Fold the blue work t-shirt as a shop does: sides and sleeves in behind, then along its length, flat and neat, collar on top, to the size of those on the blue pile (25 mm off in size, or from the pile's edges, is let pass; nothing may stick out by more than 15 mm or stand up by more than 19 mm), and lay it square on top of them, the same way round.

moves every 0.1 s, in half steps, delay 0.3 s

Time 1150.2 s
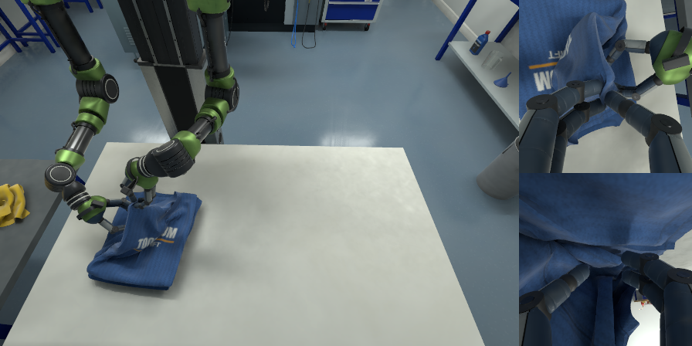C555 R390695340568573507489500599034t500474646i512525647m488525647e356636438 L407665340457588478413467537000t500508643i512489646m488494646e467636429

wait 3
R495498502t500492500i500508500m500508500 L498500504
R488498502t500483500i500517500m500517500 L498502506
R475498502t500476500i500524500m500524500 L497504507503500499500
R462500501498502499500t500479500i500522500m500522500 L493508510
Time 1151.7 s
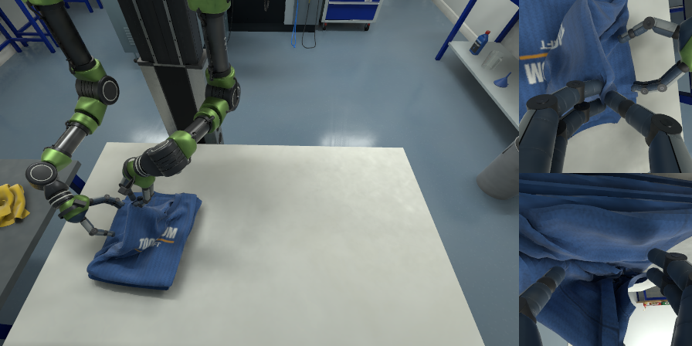C555 R375695340568574505492501600089t500446646i512553647m488553647e356636437 L403668344460590481412468534000t500508643i512489646m488494646e468636430

R428514506 L479524524507498494500
R430518507500506500500 L479524524505498493500
R437518505 L479522524505496493500
R444518504500504500500 L479524524505496493500
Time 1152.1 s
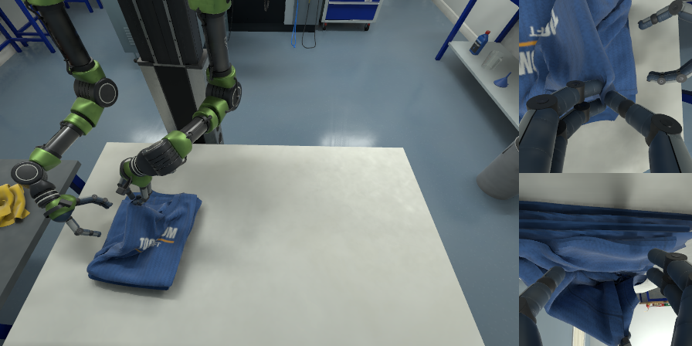C555 R363696340567574503494502600090t500446646i512553647m488553647e356636435 L400672347464592484410470532000t500508643i512489646m488494646e468636430

R459516504 L479524524507496494500
R471510503499502502500 L479524524508496492500
R484506502 L479524524508496492500
L479522524507496494500
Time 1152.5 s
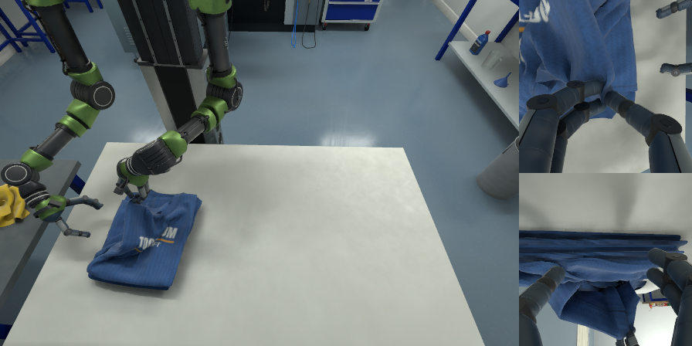C555 R353699341568574501497502600090t500446646i512553647m488553647e354636432 L397676351468594486408473529000t500508643i512489646m488494646e469636431

R499500502 L482522523507496494500
L482520521506496496500
L486516518504498495500
L487514514504498495500
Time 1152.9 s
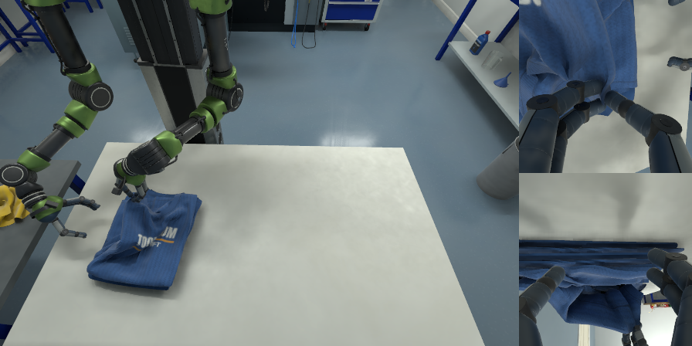C555 R350701341567574500497502600090t500446646i512553647m488553647e353636430 L393680354472595489407475526000t500508643i512489646m488494646e469636430

L492510509
L495506507
hold
L500500504
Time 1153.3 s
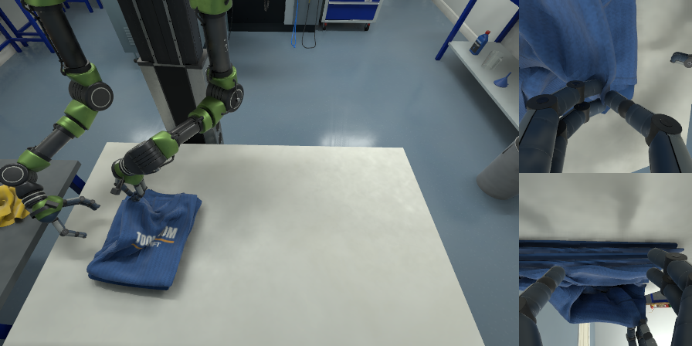C555 R350701341567574500497502600090t500446646i512553647m488553647e353636431 L391683357474596492406477524000t500508643i512489646m488494646e469636430

hold
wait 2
L498500506501498498500
L494500508
L487502516502498494500
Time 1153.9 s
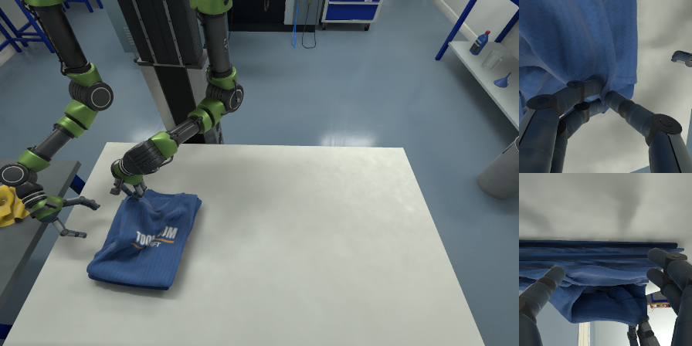C555 R350700341567574500497502600090t500446646i512553647m488553647e353636431 L390684357475596492406477524000t500508643i512489646m488494646e469636429

L480502522503496493500
L474506530504496491500
L470508535505494489500
L467512536506494487500
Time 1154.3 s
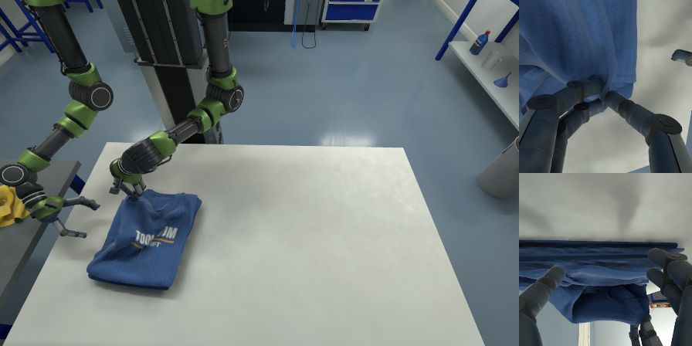C555 R350701341567574500497502600090t500446646i512553647m488553647e353636431 L389684359476597493405479523000t500508643i512489646m488494646e469636429

L467514536506494487500
L465516535505494485500
L467518536505494485500
L468520534505492485500
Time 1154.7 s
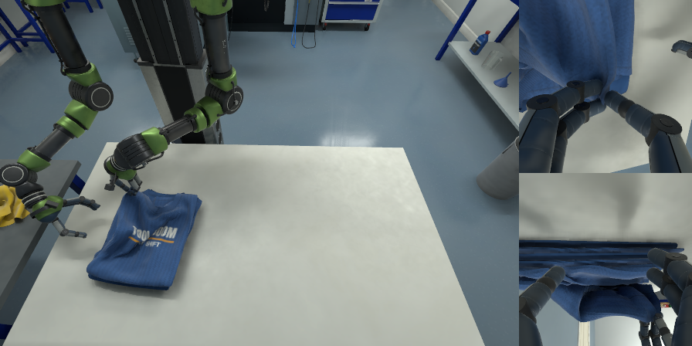C555 R350700341567574500497502600090t500446646i512553647m488553647e353636431 L385686363483598495403484519000t500507643i512489646m488494646e469636428

L469524532505492485500
L472524529504494486500
L474524526501494487500
L482520521502496490500
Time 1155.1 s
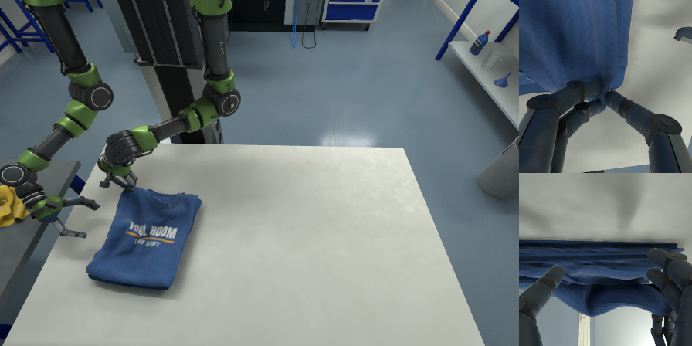C555 R350701341567574500497502600090t500446646i512553647m488553647e353636431 L379689369491600497401492515000t500507643i512489646m488494646e467636425

L487514514
L494508508502498496500
hold
hold
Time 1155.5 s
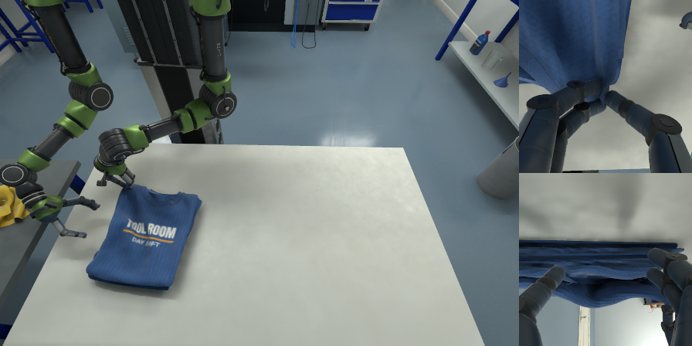C555 R350701341567574500497502600090t500446646i512553647m488553647e353636431 L376692372498600498401499512000t500507643i512489646m488494646e464636423

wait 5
L501500503
L500502504
L499504508499500497500
L500506511500500496500
L499508513500498496500
